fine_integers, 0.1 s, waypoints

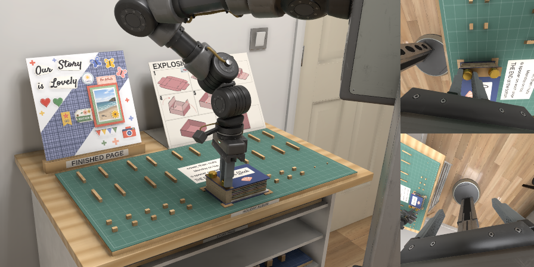R 304 -87 1318, 0 0 -100, 0 -100 0, 110. L 172 418 918, 0 0 -100, 82 57 0, 21. Base. Camera -842 189 1448, 89 27 -37, 30 -95 3
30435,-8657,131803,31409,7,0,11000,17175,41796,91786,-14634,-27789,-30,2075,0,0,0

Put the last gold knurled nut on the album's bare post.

30434,-8654,131805,31407,3,-2,11000,17175,41813,91666,-23653,-20683,-27,1213,-18,3,-2
